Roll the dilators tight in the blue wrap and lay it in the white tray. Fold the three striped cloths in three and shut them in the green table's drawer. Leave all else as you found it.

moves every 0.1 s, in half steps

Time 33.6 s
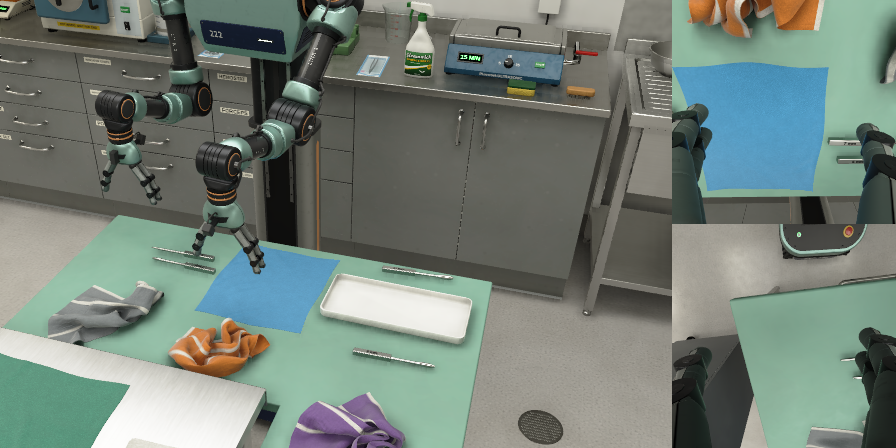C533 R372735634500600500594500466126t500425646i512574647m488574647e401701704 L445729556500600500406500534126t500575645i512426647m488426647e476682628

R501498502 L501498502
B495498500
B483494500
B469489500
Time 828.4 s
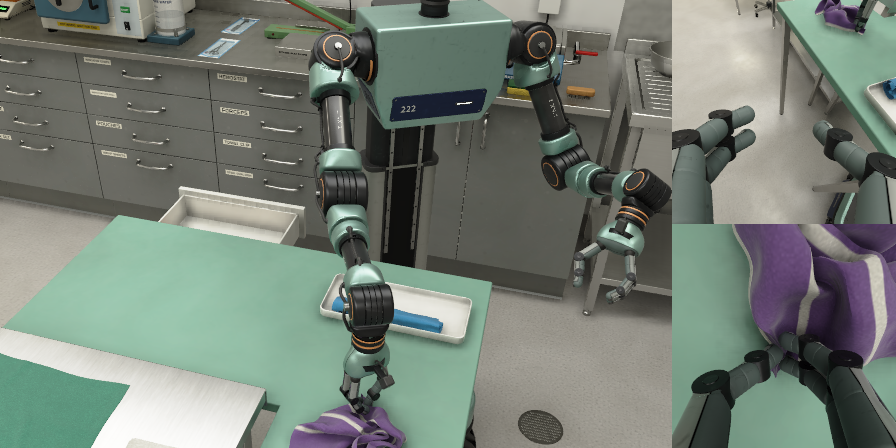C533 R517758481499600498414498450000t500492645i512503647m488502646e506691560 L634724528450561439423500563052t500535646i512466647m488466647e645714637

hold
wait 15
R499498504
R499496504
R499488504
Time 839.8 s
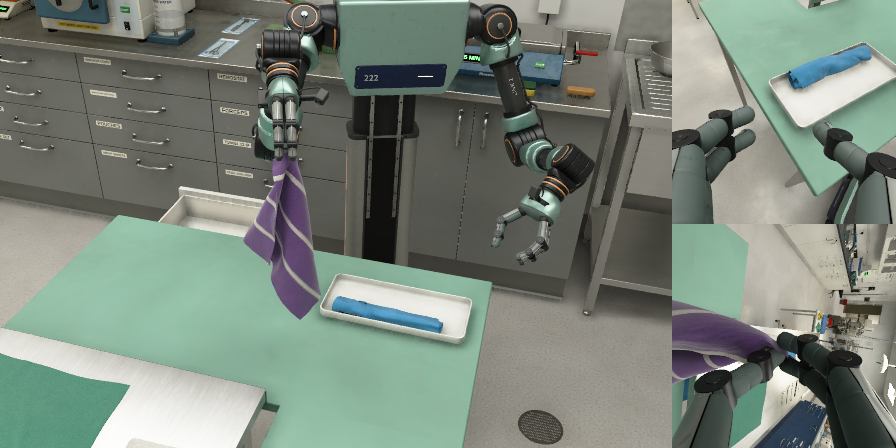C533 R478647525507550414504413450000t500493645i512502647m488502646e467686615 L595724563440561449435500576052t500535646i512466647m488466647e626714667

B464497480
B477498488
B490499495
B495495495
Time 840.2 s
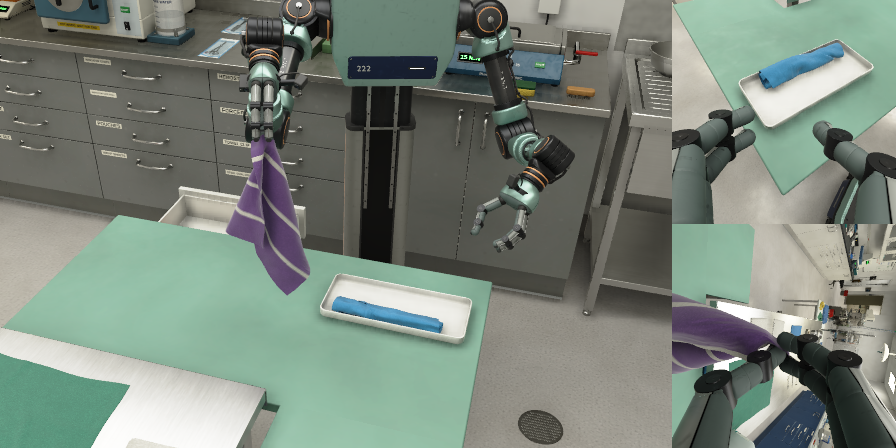C533 R469647539504550413502413450000t500493645i512502647m488502646e462686629 L587724572438561451438500579052t500535646i512466647m488466647e622714675

B490488490
B481479482
B472470475
B464463468
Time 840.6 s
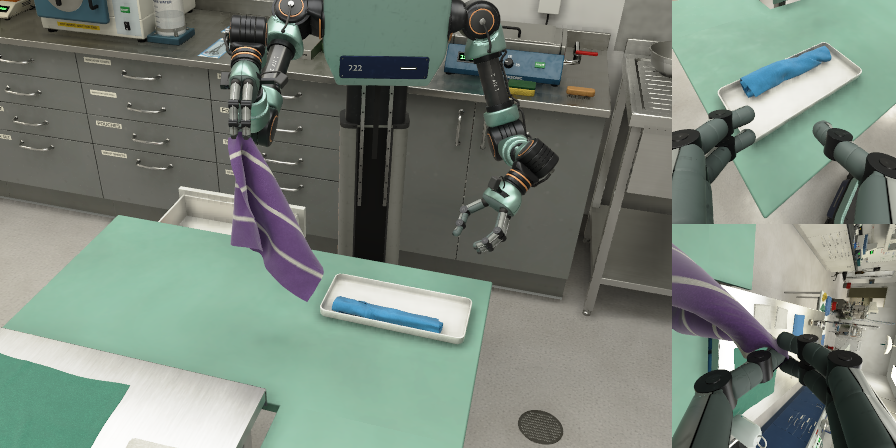C533 R454648547499551414500414449000t500493645i512502647m488502646e449687639 L573725574435561455442499582052t500535646i512466647m488466647e613714678

B458457463
B456455460
B453452457
B453453457
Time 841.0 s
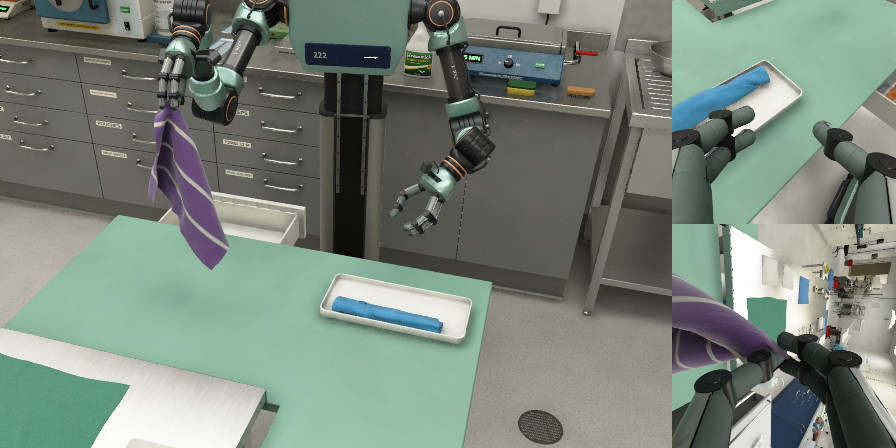C533 R414648577490550414494414450000t500493645i512502647m488502645e422687668 L537724590431561462452500588052t500535646i512466647m488466647e588714687

B455453458
B458456461
B463461466
B468468471
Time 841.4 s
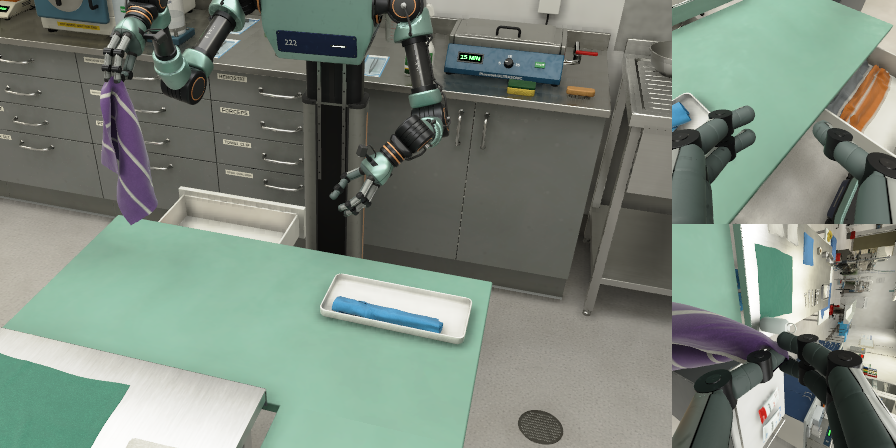C533 R383648607481550416489413451000t500493645i512502647m488502645e398686699 L506724607427562469461500592052t500535646i512466647m488466647e566714699

B475474477
B483483484
B493492492
hold
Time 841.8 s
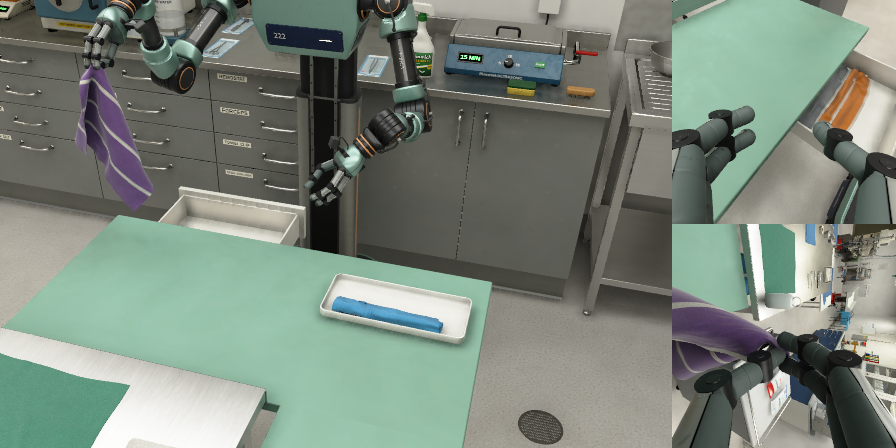C533 R366648626476550417486413452000t500493645i512502647m488502645e389686713 L489724619426562474467500594052t500535646i512466647m488466647e556714704

hold
hold
hold
hold
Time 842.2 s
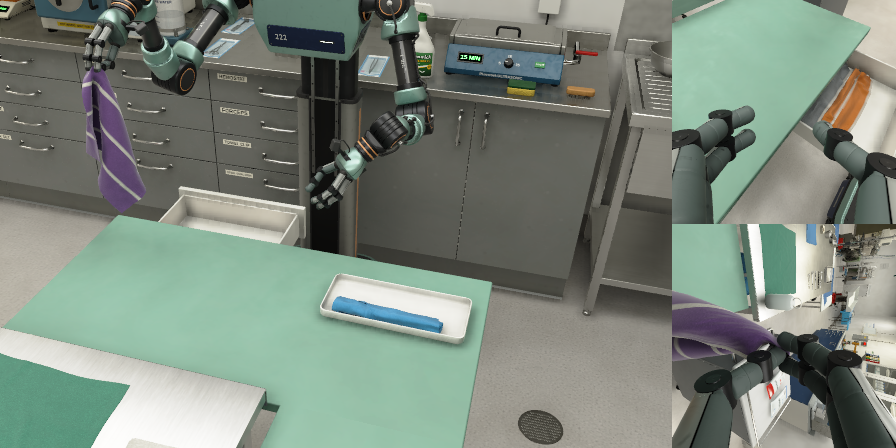C533 R367648624476551417486414451000t500493645i512502647m488502645e389686713 L490725617425561474467500594052t500535646i512466647m488466647e556714704

hold
hold
hold
hold
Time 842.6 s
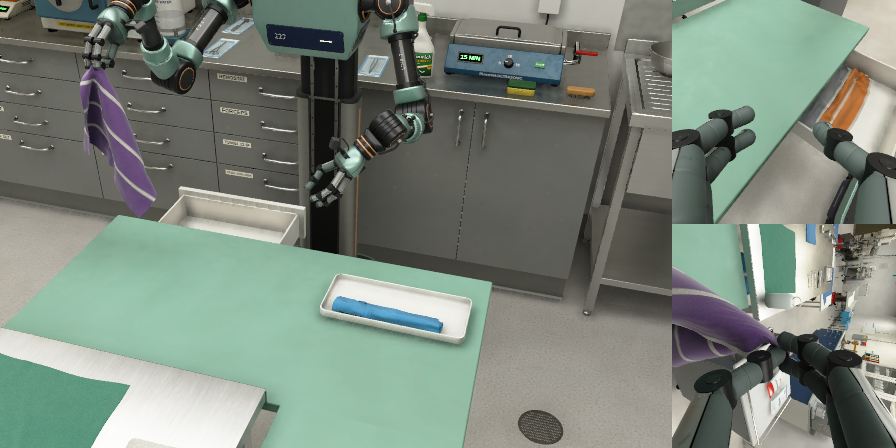C533 R367648625476550417486414452000t500493645i512502647m488502645e389686713 L489724618425561474467500594052t500535646i512466647m488466647e556714704

hold
hold
hold
hold
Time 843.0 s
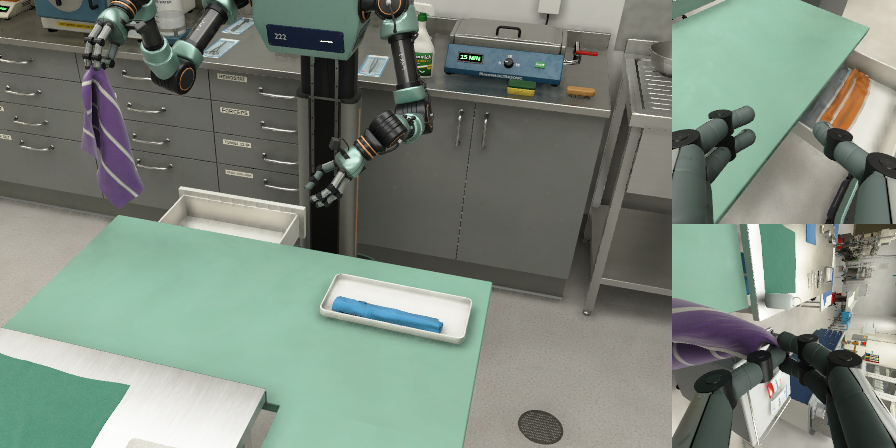C533 R367648625476550417486414452000t500493645i512502647m488502645e389686713 L489724618425561474467500594052t500535646i512466647m488466647e556714704

hold
hold
hold
hold
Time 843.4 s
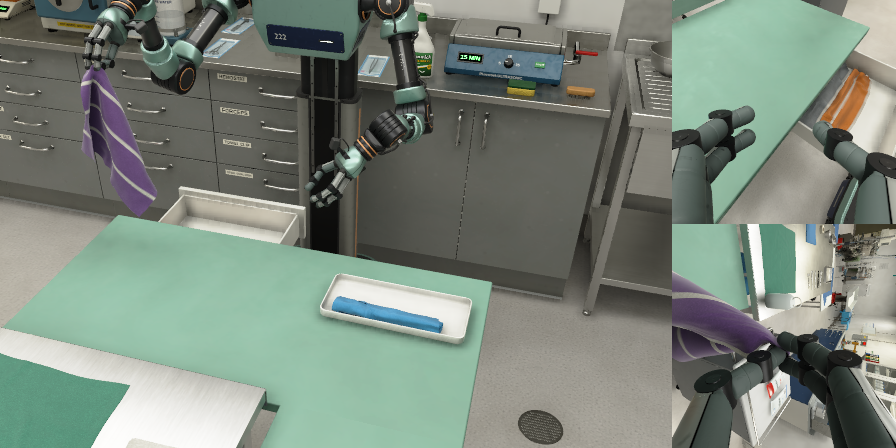C533 R367648625476550417486414452000t500493645i512502647m488502645e389686713 L489724617425561474467500594052t500535646i512466647m488466647e556714704

hold
hold
hold
hold
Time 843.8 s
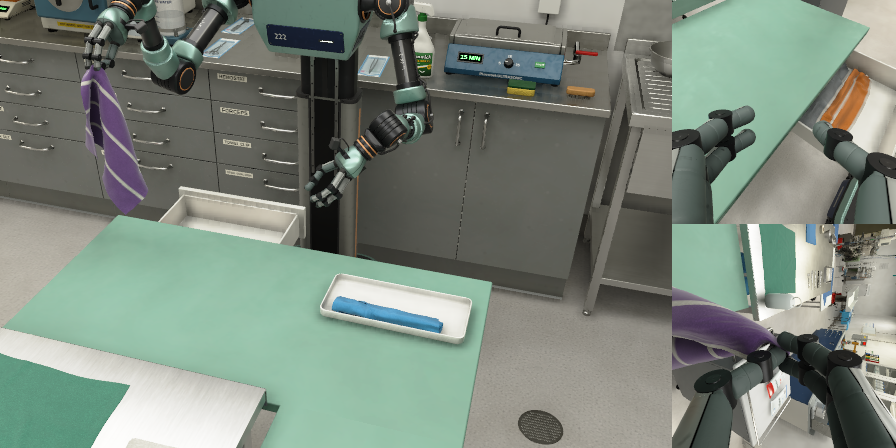C533 R367648625476550417486414452000t500493645i512502647m488502645e389686713 L489724618425561474467500594052t500535646i512466647m488466647e556714704

hold
hold
hold
hold
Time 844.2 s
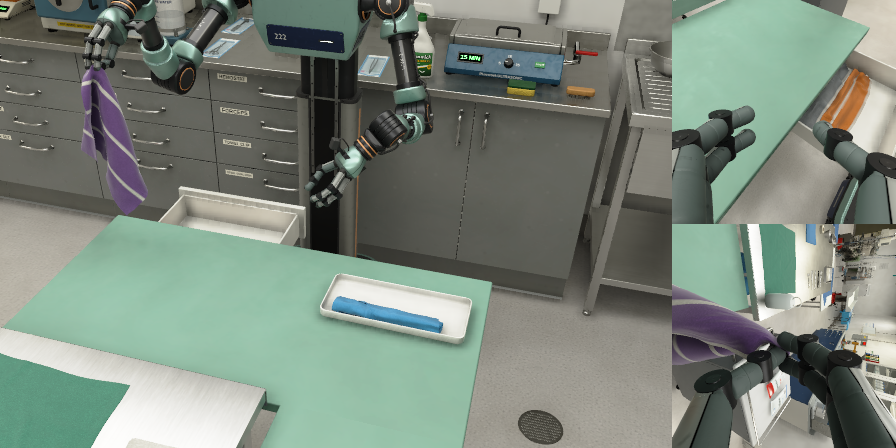C533 R367648625476550417486414452000t500493645i512502647m488502645e389686713 L489724618425561474467500594052t500535646i512466647m488466647e556714704

hold
hold
hold
hold
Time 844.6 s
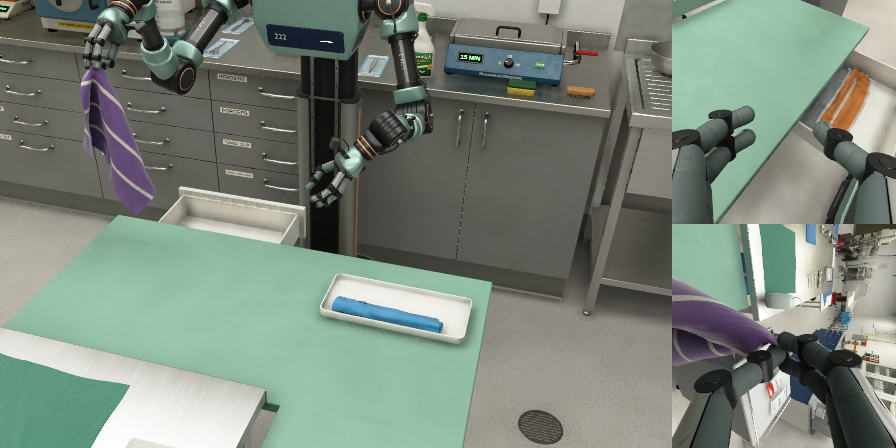C533 R367648625476550417486414452000t500493645i512502647m488502645e389686713 L489724618425561474467500594052t500535646i512466647m488466647e556714704

hold
hold
hold
hold
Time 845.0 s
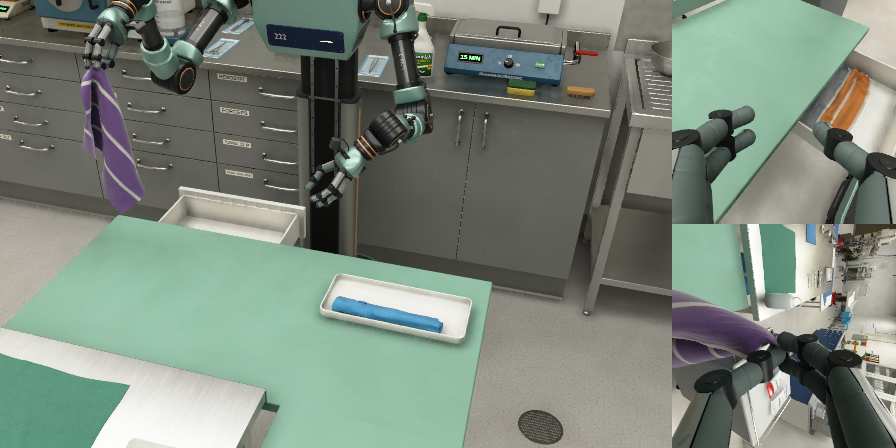C533 R367648625476550417486414452000t500493645i512502647m488502645e389686713 L489724618425561474467500594052t500535646i512466647m488466647e556714704

hold
hold
hold
hold
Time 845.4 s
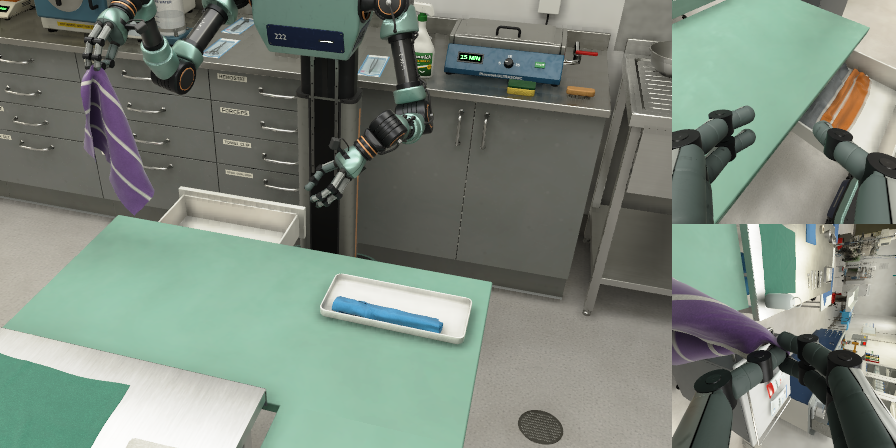C533 R367648625476550417486414452000t500493645i512502647m488502645e389686713 L489724618425561474467500594052t500535646i512466647m488466647e556714704

hold
hold
hold
hold
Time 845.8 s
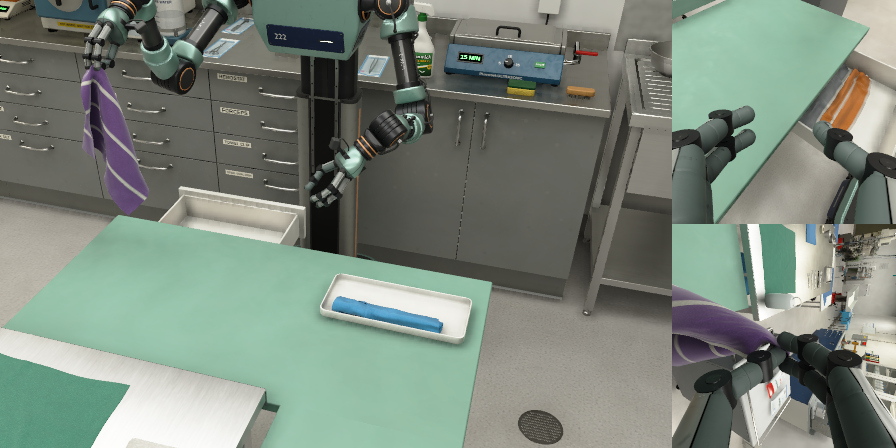C533 R367648625476550417486414452000t500493645i512502647m488502645e389686713 L489724618425561474467500594052t500535646i512466647m488466647e556714704

hold
hold
hold
hold
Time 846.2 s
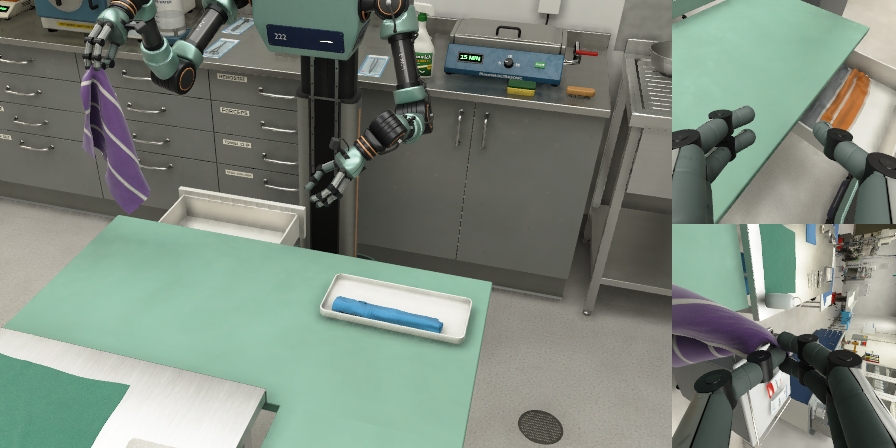C533 R367648625476550417486414452000t500493645i512502647m488502645e389686713 L489724618425561474467500594052t500535646i512466647m488466647e556714704

hold
hold
hold
hold
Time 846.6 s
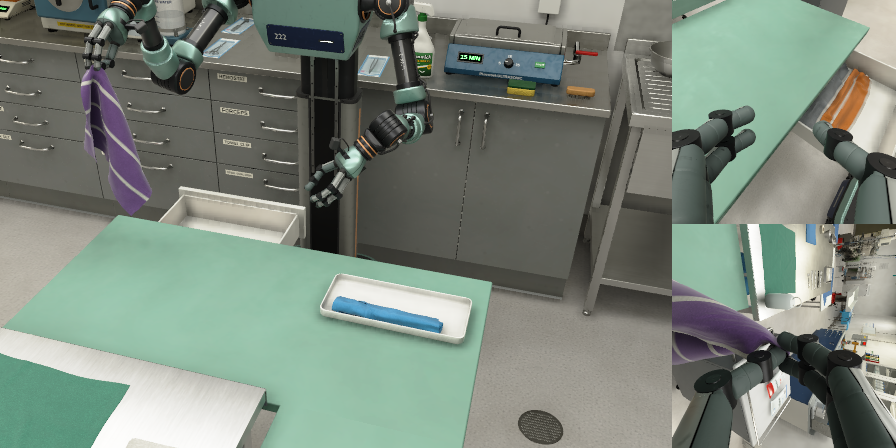C533 R367648625476550417486414452000t500493645i512502647m488502645e389686713 L489724618425561474467500594052t500535646i512466647m488466647e556714704

hold
R503498501
R504498501499502498500 L498498501
R508500497500502494500 L496498499
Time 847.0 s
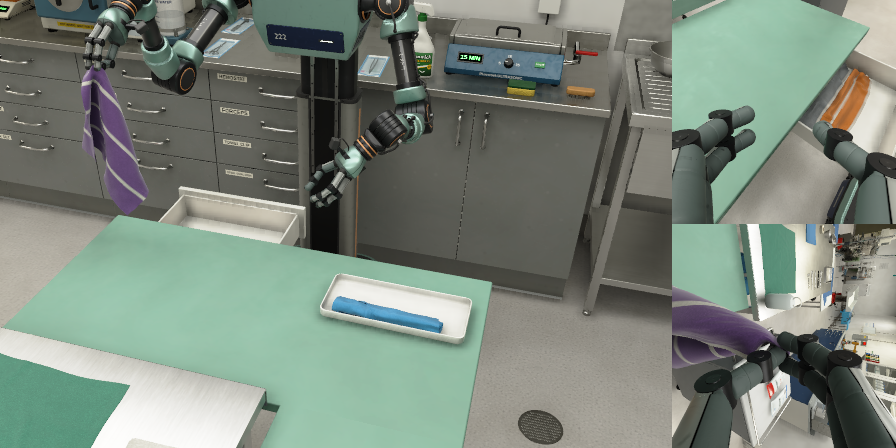C533 R367648625475550417485414452000t500493645i512502647m488502645e390687713 L489724617425561474467500594052t500535646i512466647m488466647e556714704

R511500494499504490500 L494496500
R516502491498506488500 L491496499500498500500
R521502487498506486500 L489496497
R523502486497506484500 L487498498498498501500
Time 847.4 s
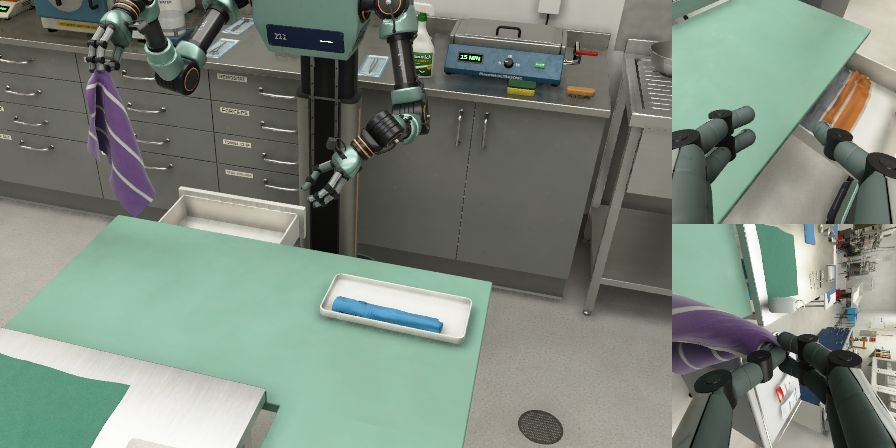C533 R370649623477552418478415453000t500493645i512502647m488502645e393686711 L488724617426561474467500594052t500535646i512466647m488466647e554715704

R522504484498506482500 L484496497499498503500
R522504484498508482500 L486496496501496502500
R524502484498508482500 L486496496
R524502484498508482500 L484496497498498501500
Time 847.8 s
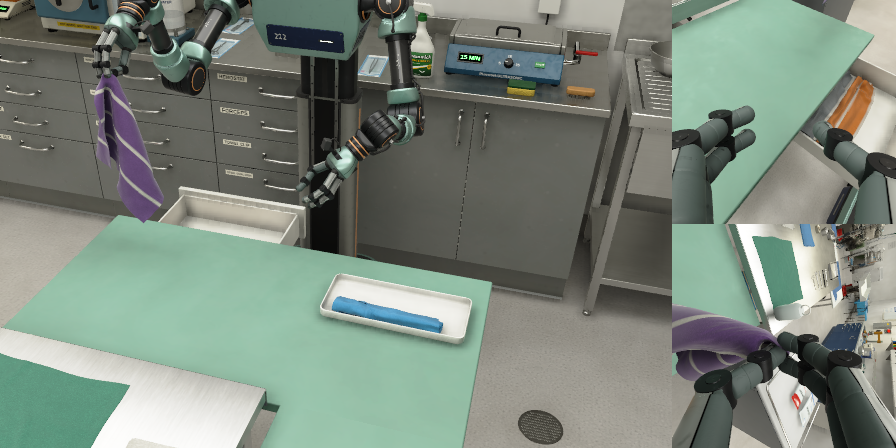C533 R374650619479553418464418456000t500493645i512502647m488501645e398685708 L484724616426561472465499594052t500535646i512466647m488466647e550715704

R524504484498508482500 L484496497498498501500
R524504484496508482500 L485496499
R524504484496508482500 L485496499500498500500
R523502486498508482500 L486496496498496501500
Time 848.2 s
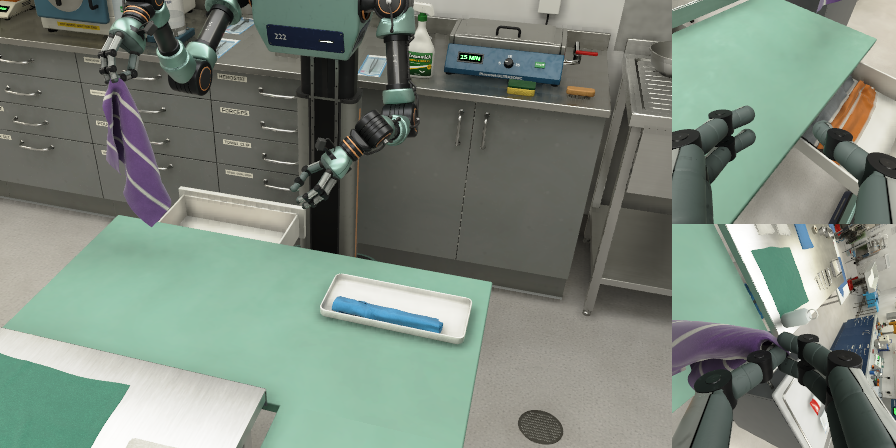C533 R380651614482555418450423460000t500493645i512502647m488501645e403685705 L481723614426560471463500593052t500535646i512466647m488466647e546715703

R525502486498506482500 L486496496
R524504484498506482500 L486496496
R524504484498508482500 L484496497501498502500
R522502484498508482500 L484496497
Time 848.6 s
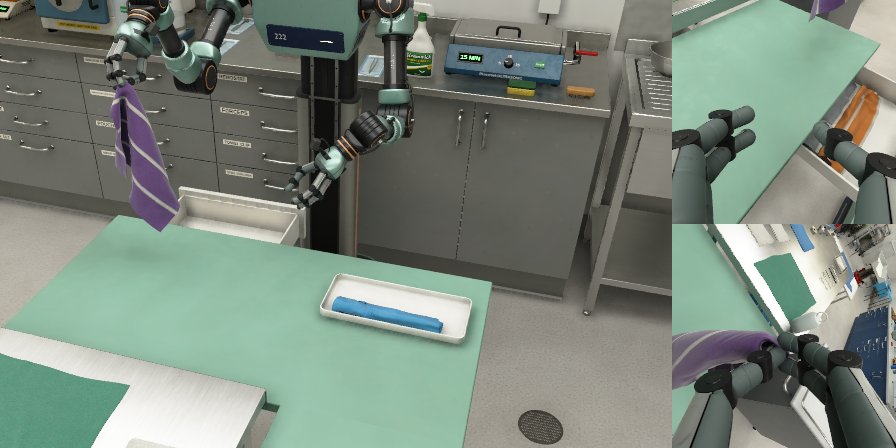C533 R385652610485556419438431464000t500493645i512502647m488501645e407683703 L477723613426559469462500592052t500535646i512466647m488466647e542715703

R524504484498508482500 L486496496500498500500
R524504484498508482500 L487494498498498501500
R524504484498508482500 L485496499498496501500
R523502486496508482500 L484496497
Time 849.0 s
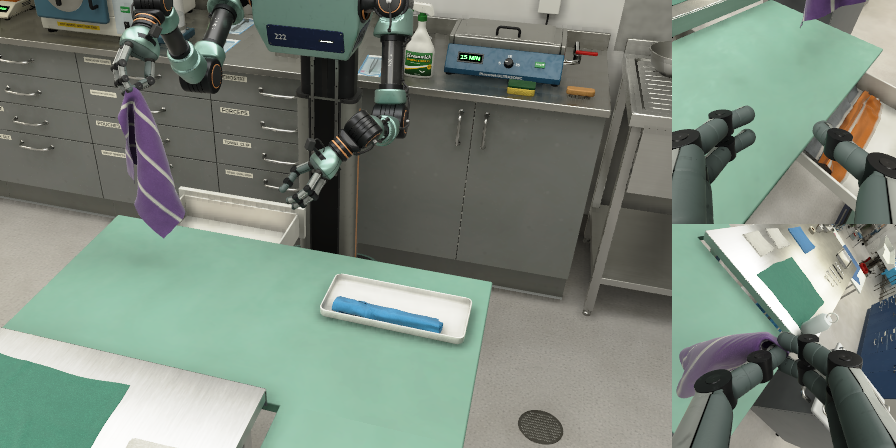C533 R390654606488557419427440468000t500493645i512503647m488501645e411682701 L474723612426559468460500592052t500535646i512466647m488466647e539715703

R523502486496508482500 L484496497501498502500
R522504484498506482500 L486496496501498502500
R524504484498506482500 L486496496
R524504484498508482500 L484496497498498501500
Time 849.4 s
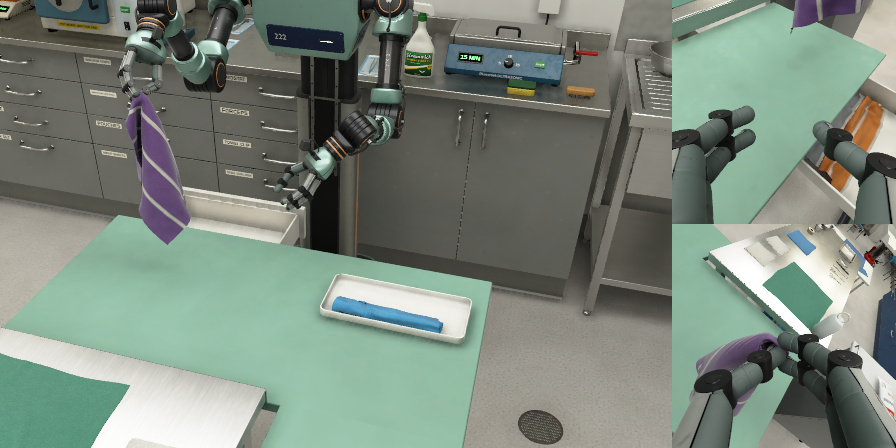C533 R394655603491557418419448472000t500493645i512503647m488501645e414681700 L472722611426559467459500591052t500535646i512466647m488466647e535715702

R524502484498508482500 L485496499498498501500
R522502484498508482500 L487496498498496501500
R525504486496508482500 L486494496
R524504484496508480500 L484496497
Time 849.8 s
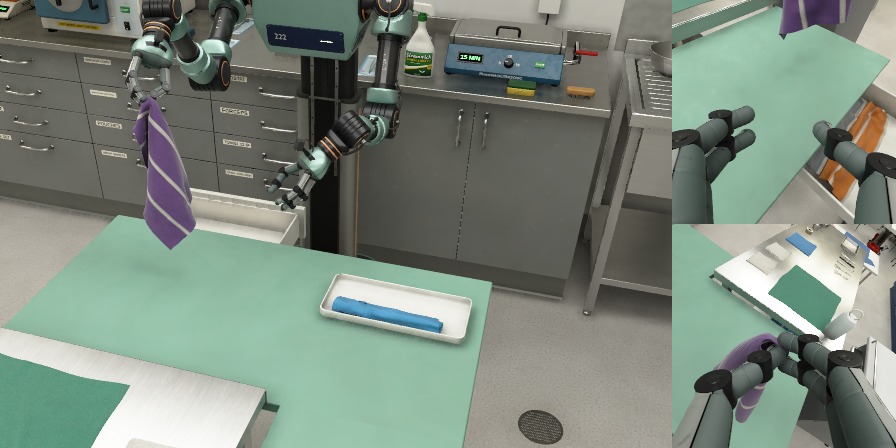C533 R400656598494557418410461479000t500493645i512503647m488501645e417680699 L468722610427558465457500590052t500535646i512466647m488466647e532715703

R524504484498508482500 L486496496501498502500
R524504484498506482500 L486496496
R525504486498506482500 L487496498498498501500
R523504486498508480500 L485496499498498501500
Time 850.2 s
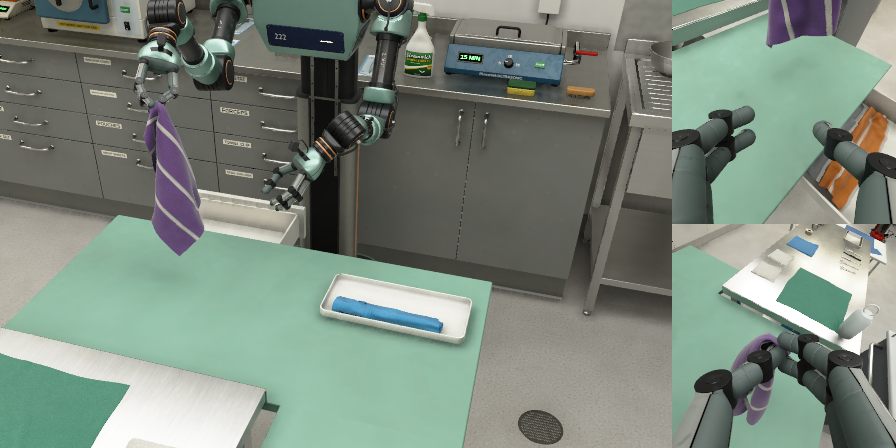C533 R406658594498557418405473484000t500493645i512503647m488501645e420679699 L465721608426557464456500590052t500535646i512466647m488466647e529714702

R522502484496508482500 L485496499
R524502484496508482500 L486494496500496500500
R524504484498508482500 L486496496
R523504486498508482500 L487496498501498502500
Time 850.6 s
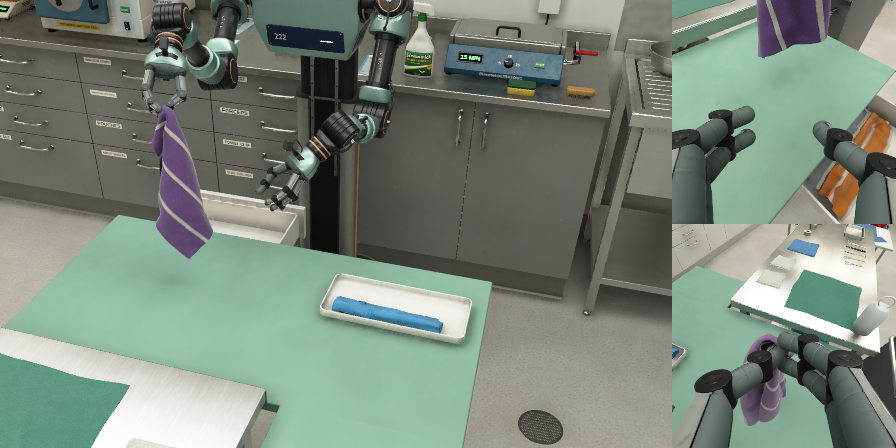C533 R410659590500555417401486491000t500493645i512503647m488501645e423678698 L462721607427557462454500589052t500535646i512466647m488466647e525714702

R522502484498508482500 L487496498499498503500
R523502486498506482500 L487496498
R519502487497506484500 L487496498500498500500
R516504491498506488500 L491496499500498500500
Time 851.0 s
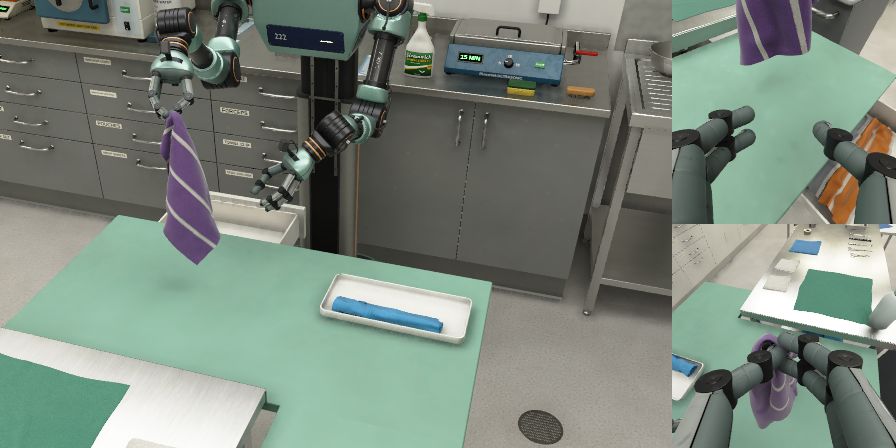C533 R415660586503554416400499496000t500493645i512503647m488501645e425677697 L459721606427556461453500588052t500535646i512466647m488466647e523713702

R513502494499504490500 L493496498
R509500497 L496498499
R506500498499502496500 L496496501
R503498501
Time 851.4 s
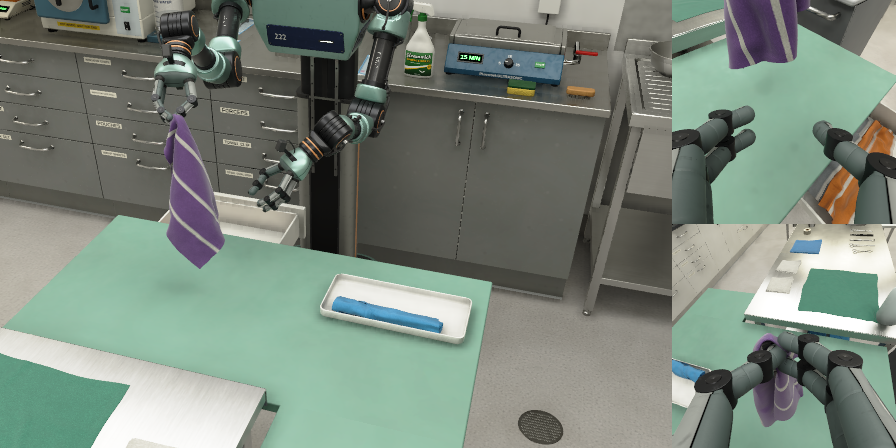C533 R417660585504553415400503498000t500493644i512503647m488501645e426677697 L458721606427556461452500588052t500535646i512466647m488466647e522712701

hold
hold
hold
hold
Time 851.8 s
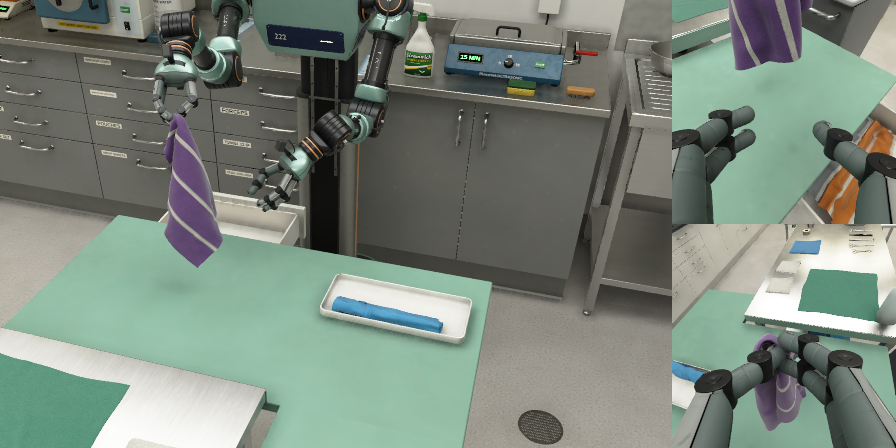C533 R417660585504553415400504498000t500493644i512503647m488501645e426677697 L458720606427556461452500588052t500535646i512466647m488466647e522712701

hold
hold
hold
hold
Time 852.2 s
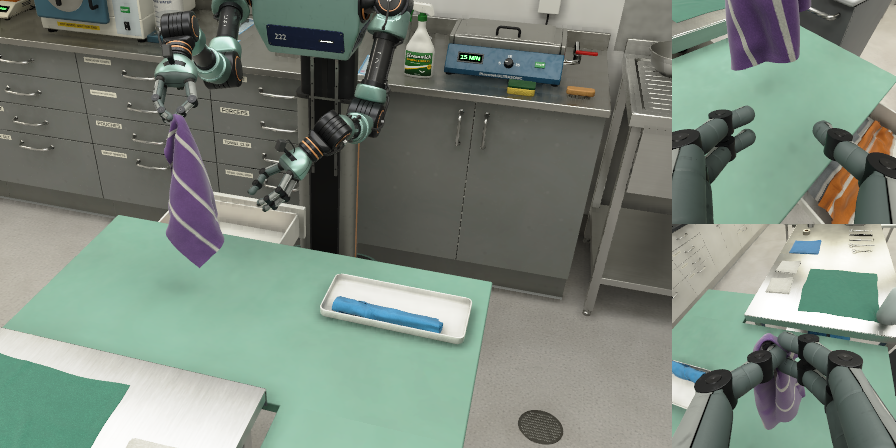C533 R417660585504553415400504498000t500493644i512503647m488501645e426677697 L458720606427556461452500588052t500535646i512466647m488466647e522712701

hold
hold
R501498504502500499500
R501500504 L501498504
R501502504504500499500 L501500504
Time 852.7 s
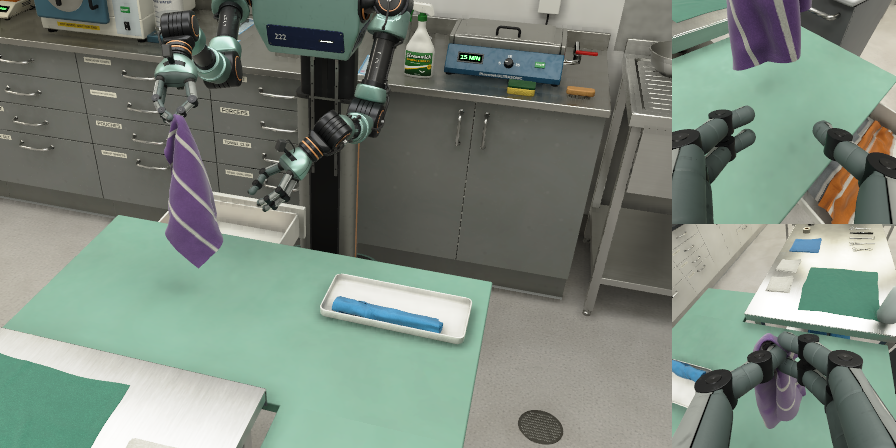C533 R417661585504554416400504498000t500493644i512503647m488501645e426677697 L458720606427556461452500588052t500535646i512466647m488466647e522713702

R504504505506500500500 L502500506
R504504507509500501500 L504500505
R505506509513500500500 L504500507
R505506509515500499500 L504500507500502500500
